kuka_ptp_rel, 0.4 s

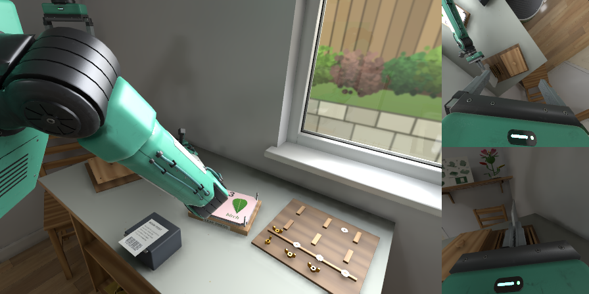R joints 28 25 -35 64 -22 22 -123, 782 -205 133, 82 57 0, 57 -82 0, 3. L joints 114 16 -93 80 112 -98 65, 607 19 541, 0 0 -100, 0 100 0, 110. Torso joints 820. Base. Camera -252 -444 614, 90 -1 -45, -1 -100 1

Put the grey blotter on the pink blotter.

R: PTP_REL {A1 -3.34, A2 11.09, A3 -1.23, A4 14.19, A5 3.77, A6 -5.18, A7 4.31}
R: GRIP(0.0)
L: PTP_REL {A1 -0.10, A2 0.04, A3 -0.06, A4 0.12, A5 -0.08, A6 0.12, A7 0.05}
SET_torso({t1 1.5})
